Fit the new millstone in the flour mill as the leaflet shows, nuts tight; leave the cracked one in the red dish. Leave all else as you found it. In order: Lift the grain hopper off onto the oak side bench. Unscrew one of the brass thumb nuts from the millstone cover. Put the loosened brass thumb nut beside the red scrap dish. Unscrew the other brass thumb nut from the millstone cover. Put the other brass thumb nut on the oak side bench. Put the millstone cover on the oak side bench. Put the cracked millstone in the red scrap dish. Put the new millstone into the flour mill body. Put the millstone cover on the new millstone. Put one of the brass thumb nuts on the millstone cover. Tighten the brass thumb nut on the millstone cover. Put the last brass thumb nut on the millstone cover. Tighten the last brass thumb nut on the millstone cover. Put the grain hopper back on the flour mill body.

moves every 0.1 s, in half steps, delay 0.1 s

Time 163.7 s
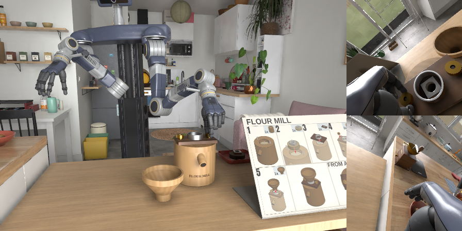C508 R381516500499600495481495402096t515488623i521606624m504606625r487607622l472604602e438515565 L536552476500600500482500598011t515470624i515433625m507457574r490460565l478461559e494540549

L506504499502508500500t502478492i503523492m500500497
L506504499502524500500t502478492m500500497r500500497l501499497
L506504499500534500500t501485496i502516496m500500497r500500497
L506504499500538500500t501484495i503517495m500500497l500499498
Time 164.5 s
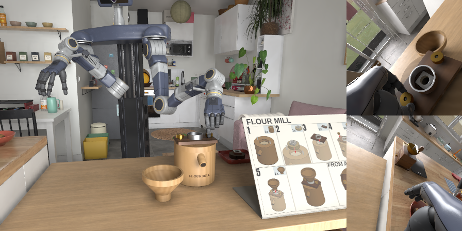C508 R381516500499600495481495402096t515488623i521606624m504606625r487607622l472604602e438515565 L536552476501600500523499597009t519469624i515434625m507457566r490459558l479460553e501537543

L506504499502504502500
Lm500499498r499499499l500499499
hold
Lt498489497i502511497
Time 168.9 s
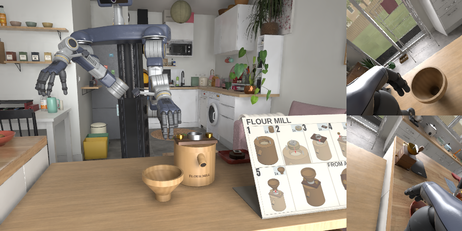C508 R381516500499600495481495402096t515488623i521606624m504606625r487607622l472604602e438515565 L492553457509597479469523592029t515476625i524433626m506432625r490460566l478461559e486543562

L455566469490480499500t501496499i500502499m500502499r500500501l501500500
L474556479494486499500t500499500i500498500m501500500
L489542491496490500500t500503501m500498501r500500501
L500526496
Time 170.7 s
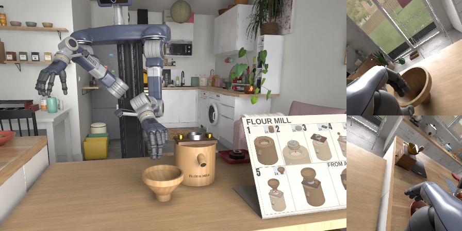C508 R381516500499600495481495402096t515488623i521606624m504606625r487607622l472604602e438515565 L485569451513596474458529586018t515469624i523436625m506437626r490460566l479461559e486543563

L507538489t500495500i500505500m500506500
L507532491i500505500m500506500
L505524492t500496500i500505500m500506500
L504516496t500495500i500505500m500499499
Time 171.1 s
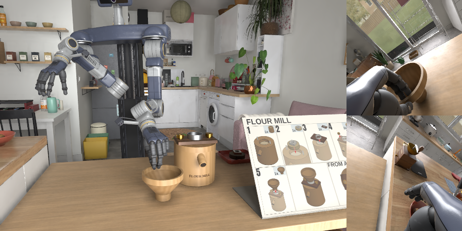C508 R381516500499600495481495402096t515488623i521606624m504606625r487607622l472604602e438515565 L485575449513596474458529586007t515464625i524442626m506443626r490460566l479461559e486543562

Lt500495500i500505500m500498499
Lt499500500i500506500
Lt500497499i500503499m500504500r500500499
Lt501492497i499504498m500506499r500500498l500500498
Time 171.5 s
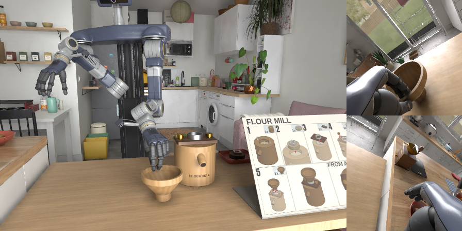C508 R381516500499600495481495402096t515488623i521606624m504606625r487607622l472604602e438515565 L485575449513596474458529586004t515463625i524446626m506442625r490460566l479461559e486543562

Lt502486495i498504497m500507498r500500497
Lt501488496r500500497l501500497
L502500498t501488496i499506498r500500497
L505486494m499506497r500500497l501500498
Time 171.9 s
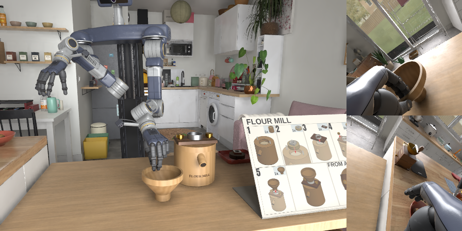C508 R381516500499600495481495402096t515488623i521606624m504606625r487607622l472604602e438515565 L485575449513596474458529586002t515461624i523445625m507444625r490460563l479461556e486543562

L507470493r500500497l500500498
L511448495502498502500
L514428499500494502500r500500497l500500498
L517416508500490500500
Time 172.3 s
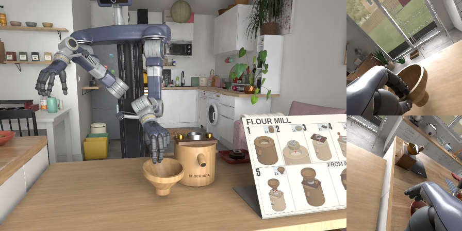C508 R381516500499600495481495402096t515488623i521606624m504606625r487607622l472604602e438515565 L487561449513596474455529584002t515461624i524445626m506444625r490460559l479461554e485543560

L520410520502486498500t501489496r500499497l500499498
L521408526502484500500
L525410529502484500500
L533416533502482500500i498507497r499499499l500499499
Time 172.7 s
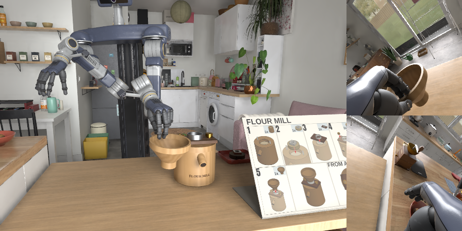C508 R381516500499600495481495402096t515488623i521606624m504606625r487607622l472604602e438515565 L491543454516596476446529579002t515461624i524445626m506444625r490459557l479460552e484542555

L540422542502482500500
L547434555502482500500
L552448563502482498500r500498499l500499499
L555460570502482498500
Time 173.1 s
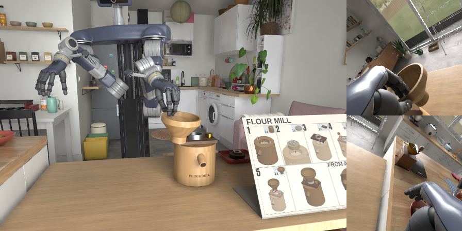C508 R381516500499600495481495402096t515488623i521606624m504606625r487607622l472604602e438515565 L500527466519596478436529571002t515461624i523445625m506444625r490458556l478459551e484541553

L555468572502484500500
L550484563502490500500
L541500548502494498500
L529518529502496498500
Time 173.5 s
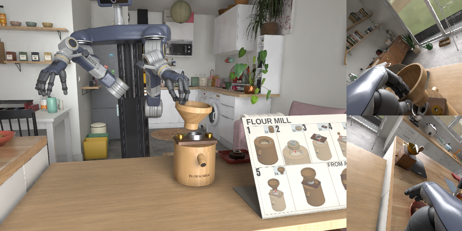C508 R381516500499600495481495402096t515488623i521606624m504606625r487607622l472604602e438515565 L509522480521596480430529565002t515461624i523445625m506444625r490457556l478458551e485542558

L517530512502496500500
L508524501
hold
L502506496502502498500
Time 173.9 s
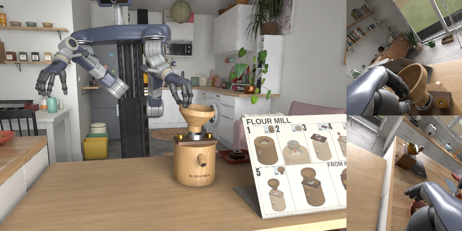C508 R381516500499600495481495402096t515488623i521606624m504606625r487607622l472604602e438515565 L511526482521596481428529564002t515461624i523445625m506444625r490457556l478458551e486543562

hold
L504506498
L506508499
L504512500
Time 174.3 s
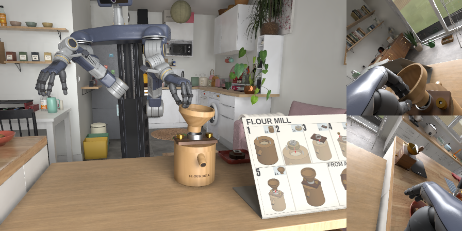C508 R381516500499600495481495402096t515488623i521606624m504606625r487607622l472604602e438515565 L511526482522596481429529564002t515461624i523445625m506444625r490457556l478458551e486543563

L504516500
L504516500
L504516500t501490497m500507497
L504516498
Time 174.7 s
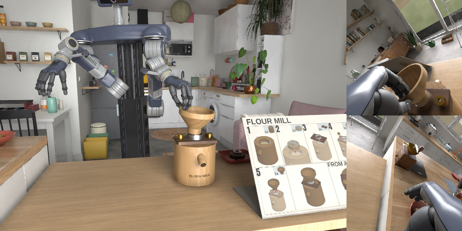C508 R381516500499600495481495402096t515488623i521606624m504606625r487607622l472604602e438515565 L511529483522596481429529564002t515461624i523445625m506444625r490457556l478458551e486543566

L504516498
L502516500
L500516500
L500514500
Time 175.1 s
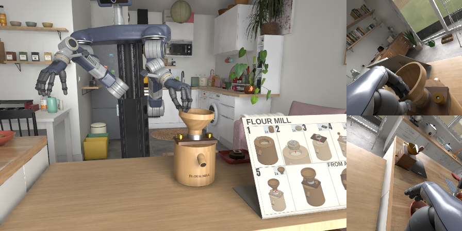C508 R381516500499600495481495402096t515488623i521606624m504606625r487607622l472604602e438515565 L511531483522596481429529564002t516462624i523445625m507445625r490457556l478458551e487543568

L500514500
L500516500
L500516500
L500514500
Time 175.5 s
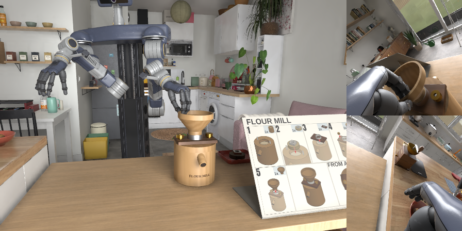C508 R381516500499600495481495402096t515488623i521606624m504606625r487607622l472604602e438515565 L510533484522596481429529564001t516462624i523445625m507445625r490457556l478458551e487544571

L500514500
hold
L502508498
hold
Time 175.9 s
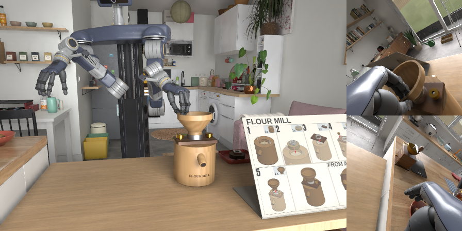C508 R381516500499600495481495402096t515488623i521606624m504606625r487607622l472604602e438515565 L509535484522596481429529564001t516462624i523445625m507445625r490457556l478458551e487544572

hold
L504494496
L504482496
L504476496
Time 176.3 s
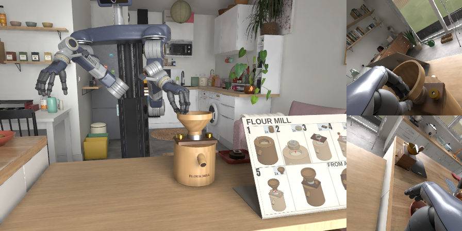C508 R381516500499600495481495402096t515488623i521606624m504606625r487607622l472604602e438515565 L509532484522596481429529564001t516462624i523445625m507445625r490457556l478458551e487544570

L504476498i499506498
L504478498
L506482497
L506490497
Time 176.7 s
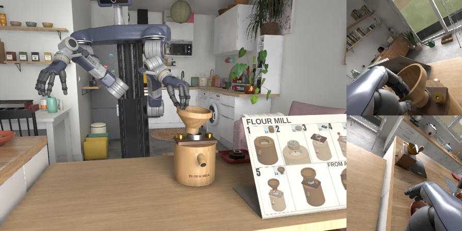C508 R381516500499600495481495402096t515488623i521606624m504606625r487607622l472604602e438515565 L509527484522596481429529564002t516462624i524445625m507445625r490457556l478458551e486543565

Lt500489497i499506498m499507496
hold
hold
L506506497
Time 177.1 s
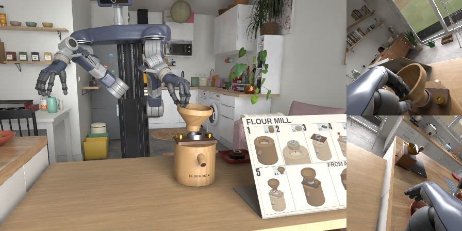C508 R381516500499600495481495402096t515488623i521606624m504606625r487607622l472604602e438515565 L509526484522596481429529564002t516461625i524444626m506445625r490457556l478458551e486543564

L509508495
L513510493
L515512491
L515510491
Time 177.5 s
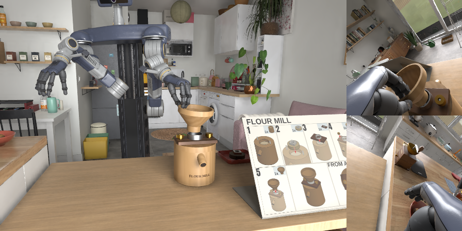C508 R381516500499600495481495402096t515488623i521606624m504606625r487607622l472604602e438515565 L511527483522596481429529564002t516461625i524444626m506445625r490457556l478458551e486543564

L513510493
L509512495
L504516496
L502516496
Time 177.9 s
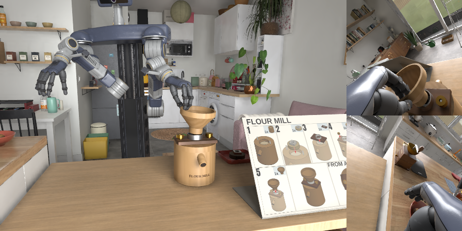C508 R381516500499600495481495402096t515488623i521606624m504606625r487607622l472604602e438515565 L512529483522596481429529564002t516461625i524445626m506445625r490457556l478458551e486543565

L502516498
L502516498
L504518496
L506520497
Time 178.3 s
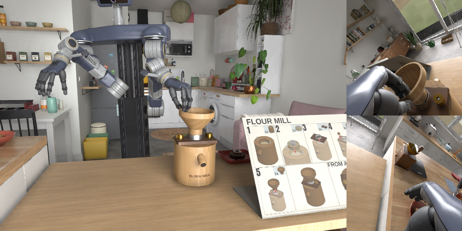C508 R381516500499600495481495402096t515488623i521606624m504606625r487607622l472604602e438515565 L511530483522596480429529564001t515462625i524445625m506445625r490457556l478458551e487543567

R508502499500500500500 L508502499500500500500
hold
hold
hold
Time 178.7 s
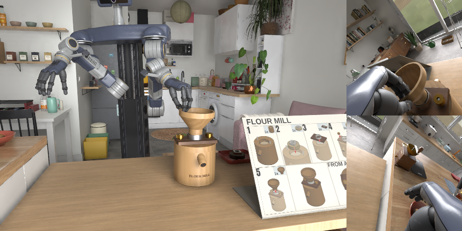C508 R381515500499600494481494402096t515488623i521606624m504606625r487607622l472604602e438515566 L511530483522596480429529564002t515462625i524445625m506445625r490457556l478458551e487543568

hold
hold
L506498499
L506488499
L504484496
